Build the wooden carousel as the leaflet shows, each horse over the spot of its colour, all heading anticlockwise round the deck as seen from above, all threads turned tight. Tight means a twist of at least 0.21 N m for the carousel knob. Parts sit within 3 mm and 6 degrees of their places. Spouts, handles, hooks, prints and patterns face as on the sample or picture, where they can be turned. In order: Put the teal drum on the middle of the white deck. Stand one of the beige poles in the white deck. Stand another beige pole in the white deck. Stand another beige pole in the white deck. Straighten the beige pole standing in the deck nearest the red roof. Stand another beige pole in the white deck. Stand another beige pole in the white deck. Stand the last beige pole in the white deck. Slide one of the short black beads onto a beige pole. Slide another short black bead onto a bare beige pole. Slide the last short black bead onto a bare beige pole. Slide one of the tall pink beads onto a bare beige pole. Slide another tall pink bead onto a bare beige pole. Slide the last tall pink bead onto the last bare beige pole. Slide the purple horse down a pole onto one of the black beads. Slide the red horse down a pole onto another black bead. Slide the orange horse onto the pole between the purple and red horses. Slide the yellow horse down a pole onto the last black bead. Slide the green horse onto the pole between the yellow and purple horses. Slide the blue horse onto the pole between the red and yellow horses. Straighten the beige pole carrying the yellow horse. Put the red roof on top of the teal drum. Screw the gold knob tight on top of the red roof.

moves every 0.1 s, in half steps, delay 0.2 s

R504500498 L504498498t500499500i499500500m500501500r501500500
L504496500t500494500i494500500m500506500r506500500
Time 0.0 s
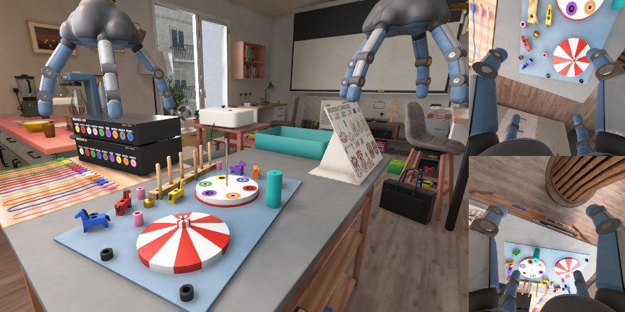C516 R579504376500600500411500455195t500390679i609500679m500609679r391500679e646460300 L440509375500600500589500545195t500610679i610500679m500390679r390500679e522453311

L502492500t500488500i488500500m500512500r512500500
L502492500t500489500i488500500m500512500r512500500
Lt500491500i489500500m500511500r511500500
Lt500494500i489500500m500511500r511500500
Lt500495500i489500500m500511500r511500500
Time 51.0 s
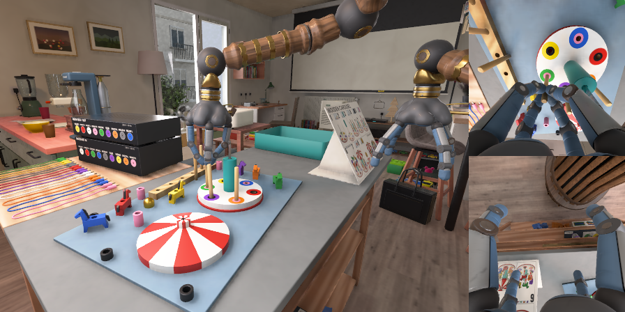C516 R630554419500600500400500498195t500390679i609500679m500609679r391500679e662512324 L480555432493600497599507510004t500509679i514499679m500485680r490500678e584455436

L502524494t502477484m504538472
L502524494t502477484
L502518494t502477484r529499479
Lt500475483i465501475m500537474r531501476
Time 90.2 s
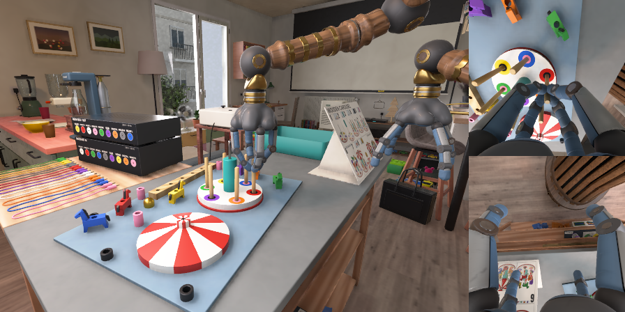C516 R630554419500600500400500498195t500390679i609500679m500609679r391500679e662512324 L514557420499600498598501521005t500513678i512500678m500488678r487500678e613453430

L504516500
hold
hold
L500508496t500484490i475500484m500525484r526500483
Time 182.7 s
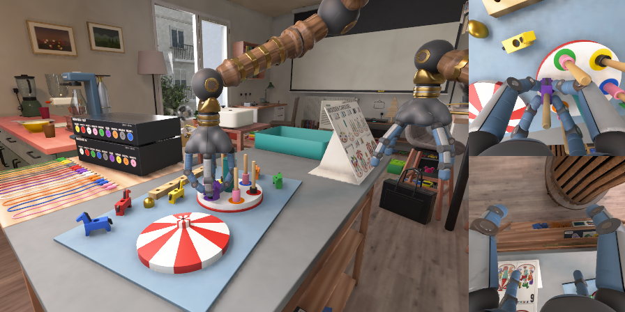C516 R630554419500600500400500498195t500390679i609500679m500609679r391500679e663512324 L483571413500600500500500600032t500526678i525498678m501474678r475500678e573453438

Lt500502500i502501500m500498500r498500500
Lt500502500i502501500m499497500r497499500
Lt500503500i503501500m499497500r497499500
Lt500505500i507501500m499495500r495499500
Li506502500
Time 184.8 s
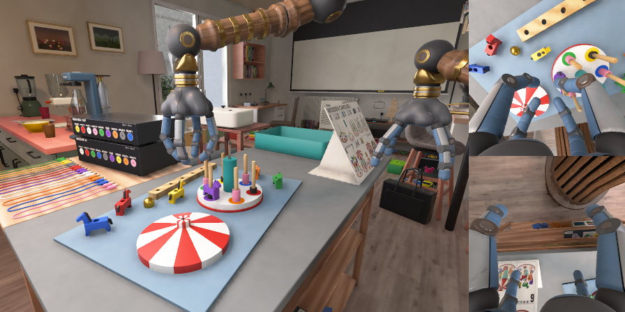C516 R630554419500600500400500498195t500390679i609500679m500609679r391500679e663512324 L470546410500600500518500598047t500533679i533500679m500466679r467500678e563445440

L417514485502534502500e423526469
L417516483502534502500e425526465
L417518485502534502500e425522463
L417520485502534502500e424520459
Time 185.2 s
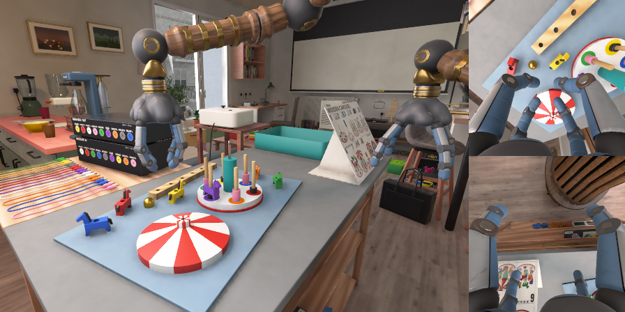C516 R630554419500600500400500498195t500390679i609500679m500609679r391500679e663512324 L449550407501600500546500589047t500533679i533500679m500466679r467500678e545451434

L423526487502532502500e428520457
L434534488500528504500e436524454
L452538492502520504500e452522460
L474538495502512502500e469518469
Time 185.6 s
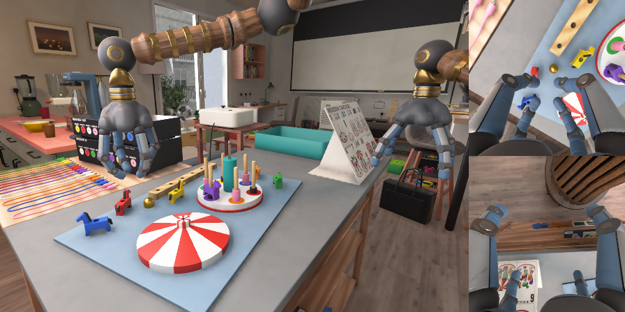C516 R630554419500600500400500498195t500390679i609500679m500609679r391500679e663512324 L431555404502600500567499574047t500533679i533500679m500466679r467500678e528455425

L490528496
hold
hold
hold
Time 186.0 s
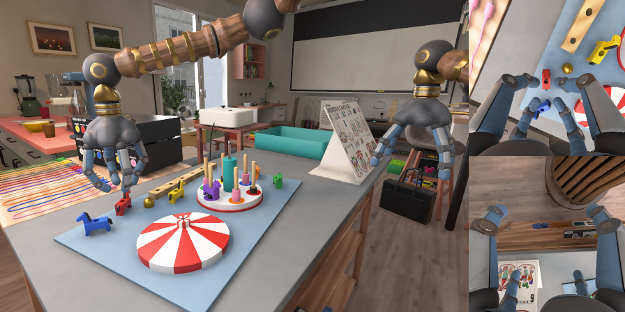C516 R630554419500600500400500498195t500390679i609500679m500609679r391500679e663512324 L424563403501600500575499567047t500533679i533500679m500466679r467500678e521459418

L502498498
L502506498
L502522498500502502500
L502536496
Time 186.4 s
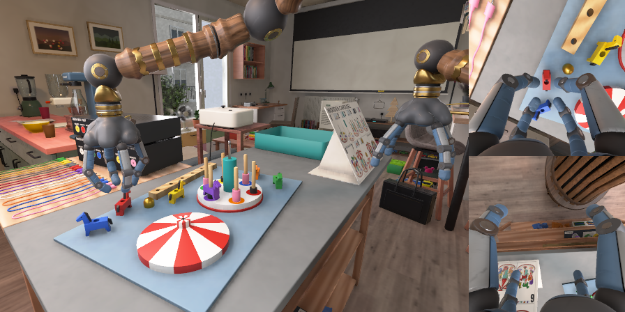C516 R630554419500600500400500498195t500390679i609500679m500609679r391500679e663512324 L423563403500600500574500567047t500533679i533500679m500466679r467500678e521459419

L502548496
L502546498
L502534498
L502518498
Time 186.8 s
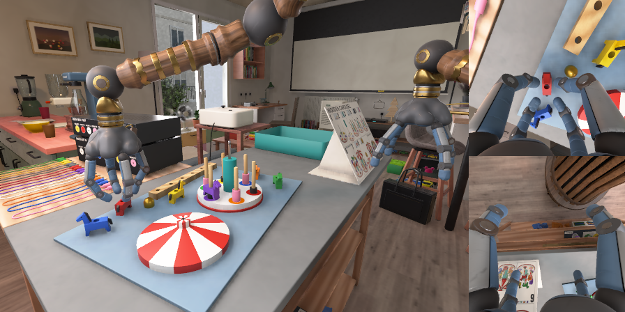C516 R630554419500600500400500498195t500390679i609500679m500609679r391500679e663512324 L423569403500600500575500566047t500533679i533500679m500466679r467500678e520463415

hold
L504498498
hold
hold
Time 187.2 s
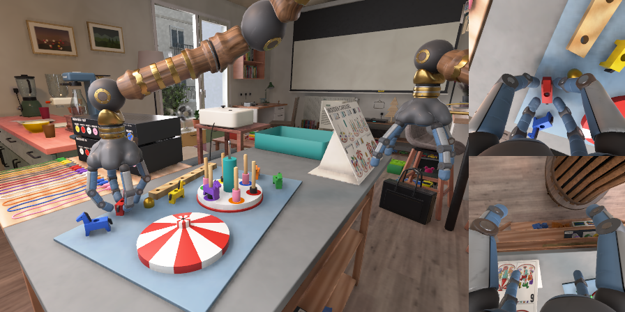C516 R630554419500600500400500498195t500390679i609500679m500609679r391500679e663512324 L423577403500600500575500566047t500533679i533500679m500466679r467500678e520466413

Lt500494500i495500500m500506500r504500501
hold
Lt500494499i495500500r504500500
Lt500494500i495500500m500506500r506500500
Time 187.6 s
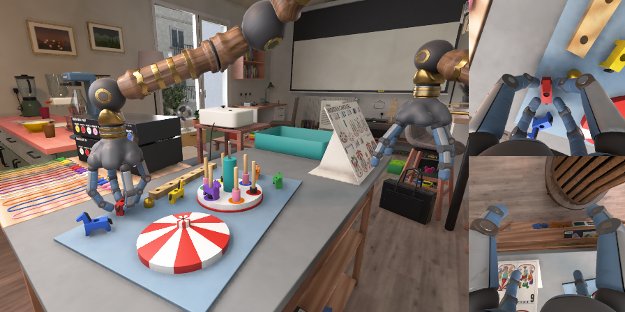C516 R630554419500600500400500498195t500390679i609500679m500609679r391500679e663512324 L423576403500600500575500566045t500532679i533500679m500467679r467500679e520466413

Lt500499500i498500500m500506500r506500500
Li500501500m500503500
Lt500497498i495501498m500504498r504499498
Lt500492496i490501495m499508495r507499495
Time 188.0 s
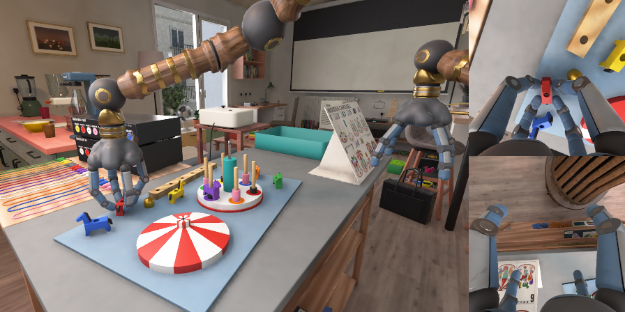C516 R630554419500600500400500498195t500390679i609500679m500609679r391500679e663512324 L423576403500600500575500566033t500526680i528499680m500473680r473501680e520466413

L502488498i489501495m499509495r508498495e492490502
L504470498
L516448501i492504497m497507497r505497498
L532430505500502500500
